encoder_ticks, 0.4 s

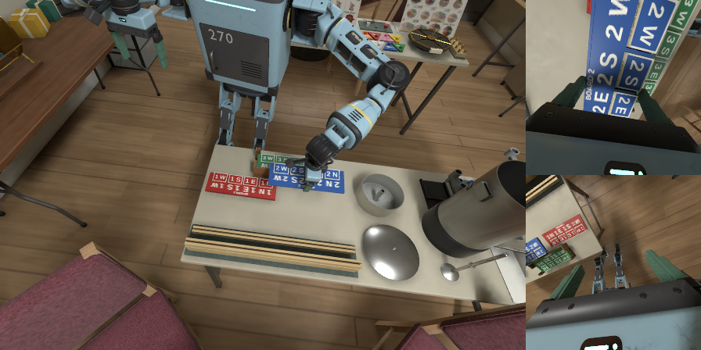R joints 108 32 -66 105 -78 114 -103, 409 -140 449, 0 0 -100, 0 -100 0, 110. L joints 74 64 -81 97 83 -83 -46, 395 394 114, -20 -4 -98, -96 -20 20, 93. Torso joints 495. Base. Camera 923 343 833, -55 -12 -83, -30 95 6
3274,2410,1299,3248,1159,3348,877,110,2889,2781,1124,3149,2996,1108,1521,93,495,0,0,2048

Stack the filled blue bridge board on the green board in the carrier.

3274,2410,1298,3248,1159,3348,877,110,2834,2832,1111,3354,2923,1154,1695,90,496,0,0,2048
